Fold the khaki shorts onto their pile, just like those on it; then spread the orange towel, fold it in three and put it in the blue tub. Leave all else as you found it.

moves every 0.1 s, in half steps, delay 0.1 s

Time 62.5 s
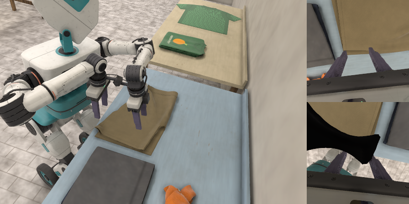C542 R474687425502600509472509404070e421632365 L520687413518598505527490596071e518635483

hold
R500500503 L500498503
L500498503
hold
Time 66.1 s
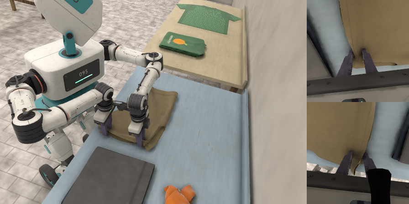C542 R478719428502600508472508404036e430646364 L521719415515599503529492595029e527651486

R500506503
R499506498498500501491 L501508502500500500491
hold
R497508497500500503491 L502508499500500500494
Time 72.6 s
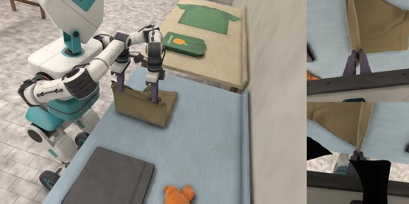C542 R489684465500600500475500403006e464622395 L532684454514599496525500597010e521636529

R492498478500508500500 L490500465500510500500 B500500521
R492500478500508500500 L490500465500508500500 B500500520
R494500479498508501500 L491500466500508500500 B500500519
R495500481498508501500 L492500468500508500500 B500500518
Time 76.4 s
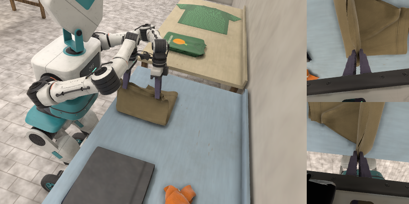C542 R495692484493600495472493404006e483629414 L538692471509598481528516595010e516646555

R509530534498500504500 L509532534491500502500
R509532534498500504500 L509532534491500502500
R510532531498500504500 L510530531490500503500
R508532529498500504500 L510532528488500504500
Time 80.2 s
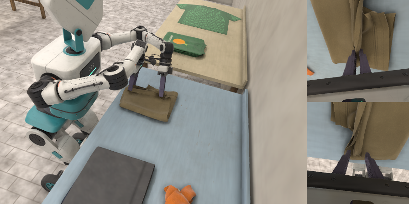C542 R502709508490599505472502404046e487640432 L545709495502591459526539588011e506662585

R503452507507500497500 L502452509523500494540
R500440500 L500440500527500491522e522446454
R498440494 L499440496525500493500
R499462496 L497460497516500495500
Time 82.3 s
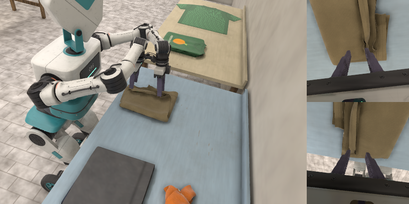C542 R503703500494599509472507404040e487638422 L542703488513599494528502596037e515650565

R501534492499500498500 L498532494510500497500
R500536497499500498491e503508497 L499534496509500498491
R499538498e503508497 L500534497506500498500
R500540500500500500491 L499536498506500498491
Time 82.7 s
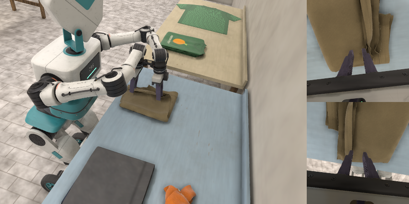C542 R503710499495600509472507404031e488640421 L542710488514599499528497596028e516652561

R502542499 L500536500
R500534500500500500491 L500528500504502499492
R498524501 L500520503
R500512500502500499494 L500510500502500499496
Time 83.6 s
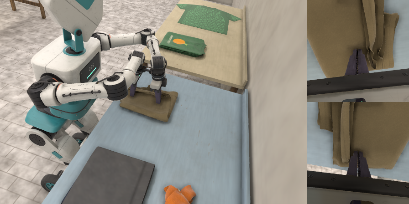C542 R503718500496600509472507404004e489644421 L542716488515599503529493596003e517655559

R509500527500500500540 L507500528500500500540e491494528
R509500534500500500540 L509498534500500500540
R509498534500500500540 L511498532500500500540
R508498532500500500540 L510498531500500500540
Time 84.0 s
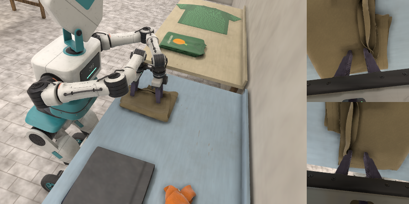C542 R505718506495600508472507404044e489645428 L543716494516599503529493596043e515654565

R510500531500500500540 L510498531500500500540
R507500518500500500540 L507498518500500500539
R502500506502500499540 L501500504
R500500500502500499532
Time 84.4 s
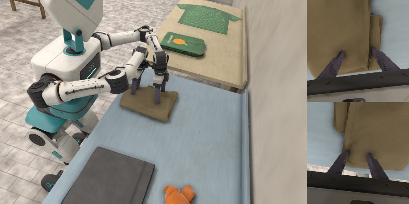C542 R506717510495600509472507404083e489645432 L545716498516599502529493596092e514654569

hold
hold
hold
hold
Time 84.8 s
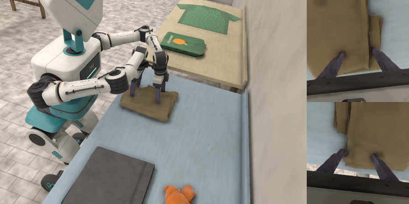C542 R506717510496600509472507404092e489645432 L545716498516599502528493596092e514654569

R500502500
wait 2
R500482500 L500482500
R500458500 L500462500
R500438500 L500446500
R500432500 L500442500
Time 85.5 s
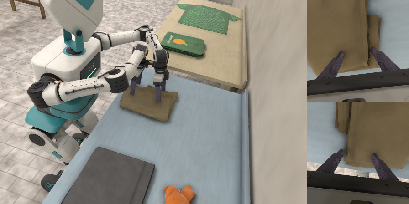C542 R506709510496600509472507404092e488642432 L545708498516599502528493596092e514651568

R500456500 L502462499
R498486501 L502488499
hold
R500500500
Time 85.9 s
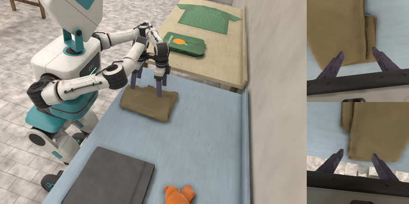C542 R506704510496600509472507404092e487639432 L545704498515599502528493596092e514649567

R500498497500500500491 L499498498500500500491
R498496488502500499500 L500496487503500500500
R495492478506500498500 L503492475506500498500
R492488465509500495491 L501488460510500497500e512478444
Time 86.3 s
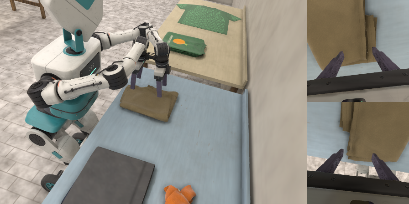C542 R506703507497599511472509405083e487639428 L545703496516599505528491595083e515648564

R489486455509500495500 L501486448512500496491e511474432
R487488452512500496491 L500488443512500496500
R488492453512500496500 L502492445512500496491
R487496452512500496496e485496424 L503496446512500496500
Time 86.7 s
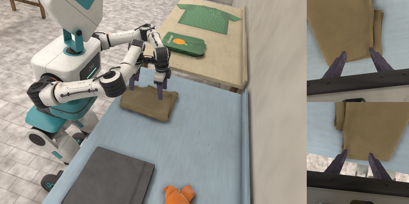C542 R503700497501598519472519406068e486638411 L545700484518597514528481594065e517644547

R487498452512502496500e481498425 L501498448512500496500e495478424
R487500452511502494500 L500500446512500496500e488472422
R487504452511500494500 L500502443512500496500e486480416
R487510449513500494500 L501512440513500494500
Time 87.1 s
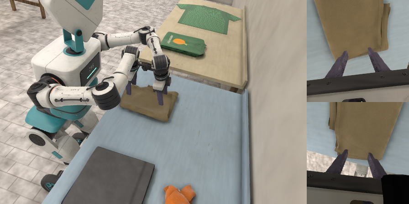C542 R501700488505596527473527408064e481638394 L545700473521595522527473592065e515640529

R486520444513500494500 L501520440516500495500
R488528450513502494500 L498528447516500495500
R491532464513502494500 L499532457513502494500
R494540479509500495500 L501540476509502495500
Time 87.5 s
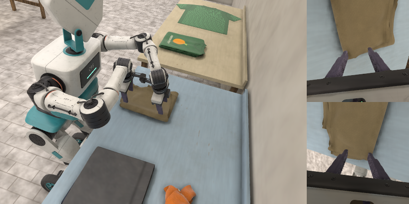C542 R498706476511592538474540412064e474646377 L545706460524591534526460588065e511644510

R497546493506500498500 L501544492
R499542498 L502540499502500499500
R502534499 L500532500
R502520499 L499518498
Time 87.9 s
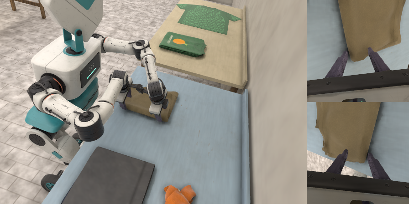C542 R497715475512590541474543413064e473652374 L545714459525589537526457587065e511649507

hold
hold
R500502500500500500493 L500504500500500500493
R499504498 L500506500
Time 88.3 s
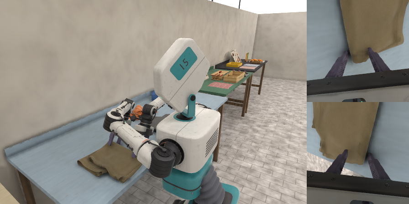C520 R475670490475591466554542573064e532607577 L435669521464590474447457427064e452604465

R502506501 L502508501
R501508503 L501506503500500500493
R502510504 L501508503
R502510504500500500493 L501508503500500500493
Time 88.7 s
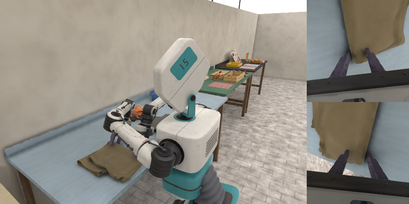C520 R476671491475591466554542573050e532607577 L436671522464590474447458427043e452604465

R502512504 L502512504
R501512503500500500493 L502510504500500500493
R502514504 L501512505
R499514502500500500493 L500512504500500500493
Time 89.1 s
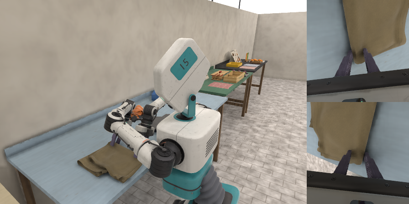C520 R476671491475591466553542573042e533607578 L436671522464590474447457427035e452605466

hold
R497510498497500501493 L497508501501500498493
hold
R497508498499500502493 L496506500502500501493
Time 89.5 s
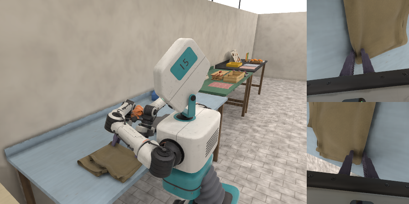C520 R476672492475591466554542573021e533608578 L436672523464590474446458427014e452605466

hold
R497504498500500500493 L498504499500500500494
hold
R498504499500500500494
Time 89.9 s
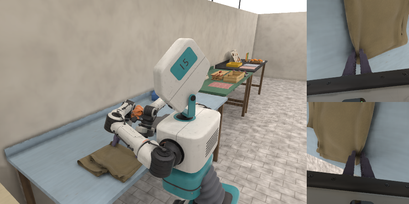C520 R476672491475591466554542573013e532608578 L436672523464590474447458427011e452605466

hold
R498504499498500499495 L497504501500500500496
hold
R500506500500500500500
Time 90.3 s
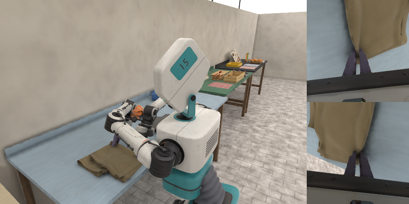C520 R476672491475590465553543573011e533608578 L436672523464589474447457427010e453605466

L498506499
R500500500501500498496e497490498 L498500499501500498497e499490497
R500490500501500498504e497480498 L497490501501500498497e499478497
R500478500501500498504e497470498 L499476502502500501497e498470499
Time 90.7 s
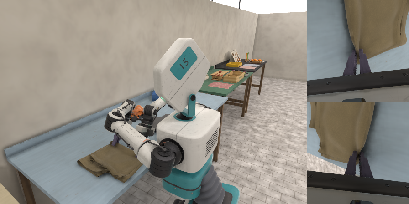C520 R476671491475590466553543573009e533606578 L436670522464590474447457427009e453603466

R500464500501500498504e497460498 L502464501502500501497e498462499
R500452500e500456500 L500452500e499456497
R500452500e502458501 L498452499501500498497e500456500
R500458500e502462501 L500458500e500462500
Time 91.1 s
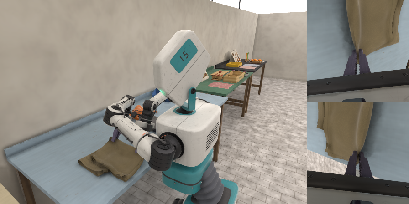C520 R476660491475591466554542573009e533597578 L436660522464590474447458427008e452594465

R500466500e500466500 L499466502500500500500e502468501
R500468500e500468500 L499468502e501468503
R500464500e502464501 L500464500e501464503
R500464500e502464501 L500462500e500464500
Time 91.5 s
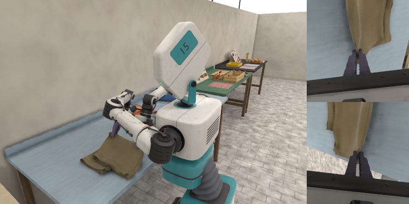C520 R476654491475591466554542573009e533589578 L436653523464590474447458427008e453586465

R500468500e502468501 L500468500e500466500
R500468500e502468501 L500468500e500468500
R500470500e502470501 L500470500e499470502
R500468500e499468502 L500468500e499468502
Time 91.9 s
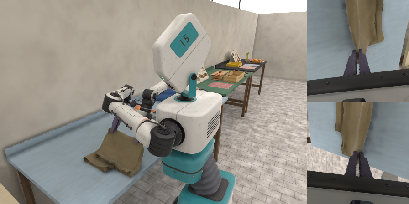C520 R476647491475591466554542573009e533582578 L436646522464590475447458427008e452579465

R500460500e502462501 L500462500e499460502
R501458498e502458501 L500458500e502458501
R501462498e502462501 L500460500e502462501
R500466500e502466501 L502466501e502466501
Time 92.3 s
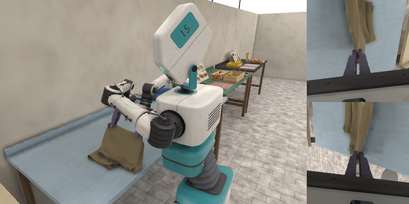C520 R476637491475591466554542573009e533574578 L436637522464590474447458427008e452571465

R500468500e502468501 L500468500e499466502
R502464501e502466501 L500464500e499464502
R502464501e502462501 L500464500e499462502
R500470500e500464500 L500470500e501464503
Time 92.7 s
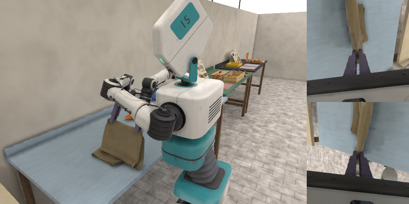C520 R476630491475591466554542573009e533566578 L436629523464590475447458427008e452563465

R501482498e500476500 L500482500e501476503
R501492498
hold
hold
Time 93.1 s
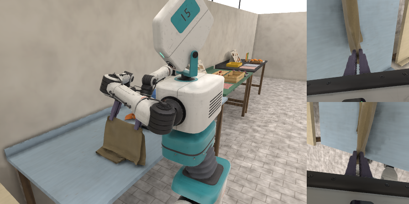C520 R476628491475591466554542573009e533563578 L436628522464590474447458427008e452560466

hold
hold
hold
hold
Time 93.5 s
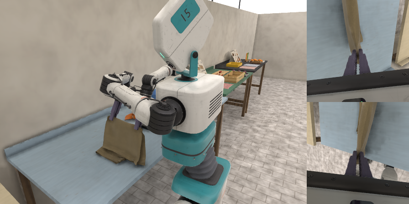C520 R476628491475591466554542573009e533563578 L436628522464590475447458427008e452560466

hold
hold
R495484497504498498500 L495484492504498498500
R490466494508496495500 L488466485508498495500
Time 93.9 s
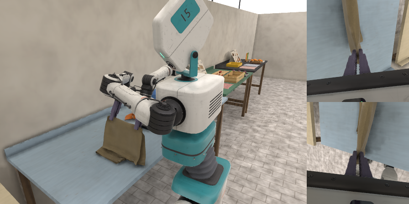C520 R475626491477592467553540574009e532562577 L435625522466591476447460425008e451559464

R484450488512494491500 L480450476512496491500
R483440490518494490500 L476440474515494488500
R485438491519494488500 L475438475517492487500
R490440494519494488500 L478442479517492487500
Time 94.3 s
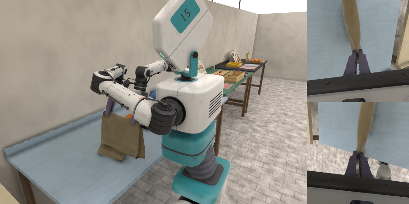C520 R472615489484596477553528580009e523552568 L431614517473595485447472420008e443553452

R495448497519494488500 L482448487516494486500
R499454502518492490500 L487454494517492487500e484482462
R500458512520486491500 L490460501519486488500e486484466
R501462522521482492500 L491462506519482488500e490490470
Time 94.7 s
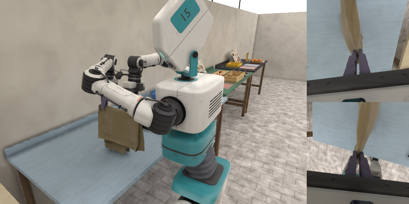C520 R471604490494599490548512587008e518543558 L428604515483599497451489413008e439549443

R498466534523480493500 L489466514521482489500
R494466548523480493500 L485466521521480489500
R494468560523480493500 L481468528521480489500
R493470569523482493500e508478491 L478470531521480489500
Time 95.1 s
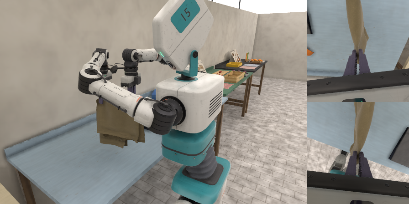C520 R470596501500600509533492594008e517539554 L424596520492599512466509406008e438549441

R490474574523482493500e518466490 L477474533522480490500
R491476576523480493500e524454487 L478474536521480492500
R490478578523480493500e523458489 L478478536520480491500
R490480578522480495500e521466489 L480482537522482490500
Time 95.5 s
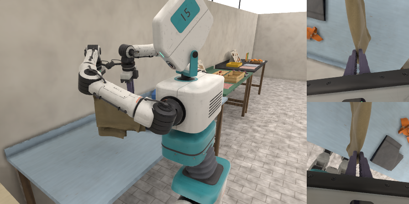C520 R468591518503597525518475595008e521531552 L419591528497596526482525405008e438549441

R487484574524480496500e520472491 L479486534521482492500
R488488570523480497500e515482495 L480488532520482494500
R490490566522482499500 L484490535523482497500
R489492568522482502500 L483492536522482502500
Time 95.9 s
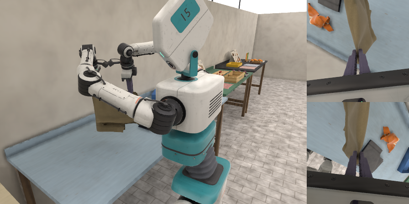C520 R465589534500591541504459591008e525527552 L415589536496591541496541409007e437551440

R487492567521482504500 L484490537521484501500
R486492569520482503500 L485490536521484501500
R487492572520484503504 L486492538521482501500
R485492571521484504500 L488492539521482501500
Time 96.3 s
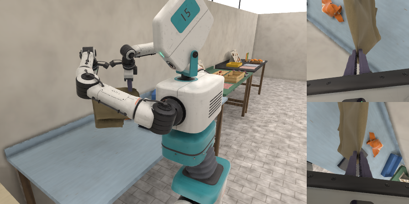C520 R463587547493585552494448585008e529527556 L412587543490585552505552415007e436553439

R485492571521482504500 L491492541522484502500e496502495
R487492572521482504500 L491492541522484502500
R486492573521482504500 L493492542521484501500
R486492573521482504500 L493494545521484501500
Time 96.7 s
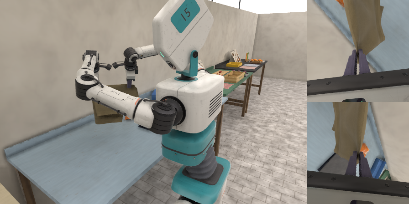C520 R459586563483576563485435575008e534528561 L410586552482576562515565425007e436554439

R485494575520482503500e527502521 L493494545521484501500
R484494572520484503500 L494494544521484501500
R486494557517486503500 L497494536518486502500
R491496541512490503500 L499496525512490503500
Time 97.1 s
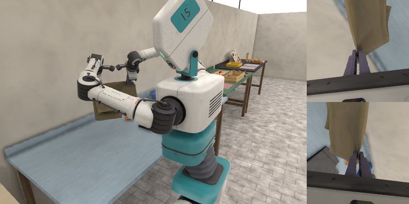C520 R456585580473566570477425562008e540529566 L409585562473566570523575438007e436556442

R495496523506494501500 L499496513506494501500
L498498503503498499500
L498498499
hold
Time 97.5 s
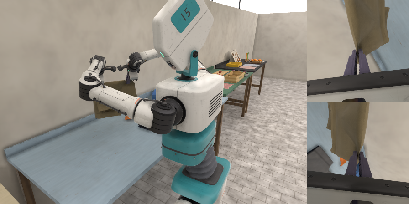C520 R455584581471565571476424560008e541529567 L409584563472565571523576440007e437556442

hold
hold
hold
hold
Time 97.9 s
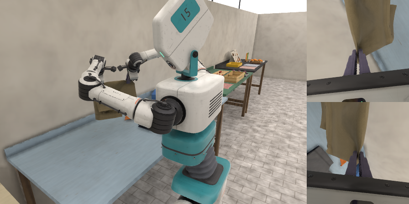C520 R455584581471565571477424560008e541529567 L409584563472565571523576440007e437556442

hold
hold
hold
hold
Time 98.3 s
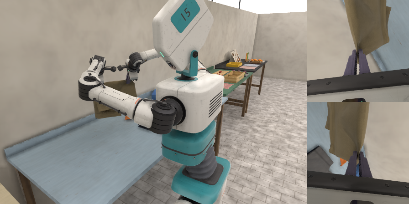C520 R455584581471565571477424560008e541529567 L409584563472565571523576440007e437556442

hold
hold
hold
hold
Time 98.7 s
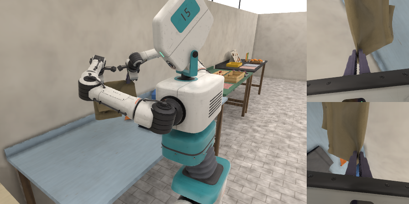C520 R455584581471565571477424560008e541529567 L409584563472565571523576440007e436556442

hold
hold
hold
hold
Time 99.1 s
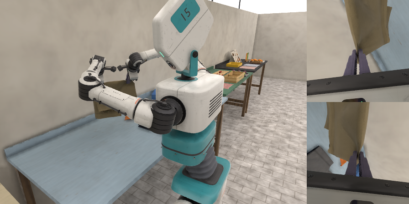C520 R455584581471565571477424560008e541529567 L409584563472565571523576440007e436556442

hold
hold
hold
hold
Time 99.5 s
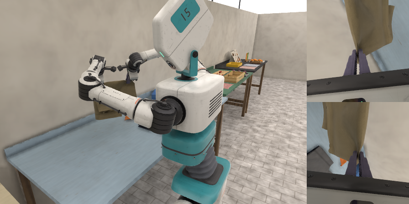C520 R455584581471565571477424560008e541529567 L409584563472565571523576440007e436556442

hold
hold
hold
hold
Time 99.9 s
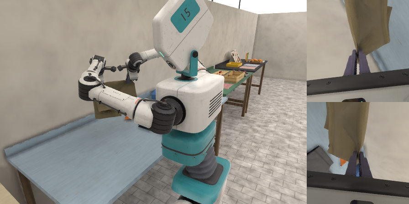C520 R455584581471565571477424560008e541529567 L409584563472565571523576440007e437556442

hold
hold
hold
hold
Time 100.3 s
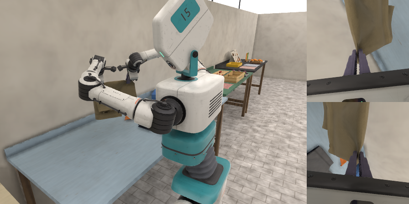C520 R455584581471565571477424560008e541529567 L409584563472565571523576440007e437556442

hold
hold
hold
hold
